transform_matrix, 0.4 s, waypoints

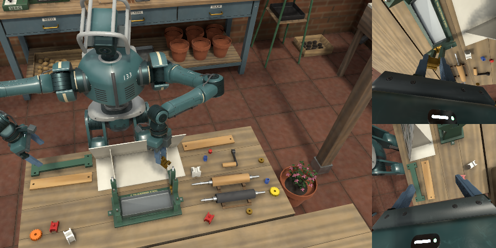R 379 -325 314, 0 43 -90, 100 -1 0, 101. L 484 138 288, 24 1 -97, -71 68 -17, 29. Base. Camera 1301 -16 1372, -66 20 -73, 24 97 5
right matrix: 0.012 1.000 0.004 0.379 0.901 -0.013 0.434 -0.325 0.434 -0.001 -0.901 0.314; gripper: 0.101
left matrix: -0.660 -0.714 0.236 0.484 -0.733 0.680 0.005 0.138 -0.164 -0.169 -0.972 0.288; gripper: 0.029
base: 0.000 0.000 0.000

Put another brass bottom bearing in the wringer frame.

right matrix: 0.012 1.000 0.005 0.379 0.900 -0.013 0.435 -0.325 0.435 -0.001 -0.901 0.314
left matrix: -0.871 -0.322 0.371 0.495 -0.346 0.938 0.002 0.023 -0.349 -0.126 -0.929 0.289; gripper: 0.000
